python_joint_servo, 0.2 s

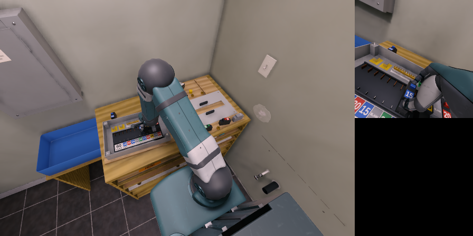R joints -13 46 120 -25 27, 564 150 91, 3 29 -96, 99 -14 -1, 26, tips 14 18 124, 15 73 125, 6 45 63. Torso joints 747. Base. Head -24 54. Camera 7 143 870, 54 -24 -81, -41 -91 0
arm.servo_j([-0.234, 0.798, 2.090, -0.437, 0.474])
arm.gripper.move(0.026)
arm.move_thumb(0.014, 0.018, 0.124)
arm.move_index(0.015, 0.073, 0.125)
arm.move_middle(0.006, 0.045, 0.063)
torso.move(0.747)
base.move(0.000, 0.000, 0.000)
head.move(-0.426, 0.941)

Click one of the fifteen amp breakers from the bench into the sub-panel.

arm.servo_j([-0.234, 0.802, 2.090, -0.443, 0.474])
arm.gripper.move(0.027)
arm.move_thumb(0.014, 0.016, 0.124)
arm.move_index(0.015, 0.076, 0.126)
head.move(-0.425, 0.940)
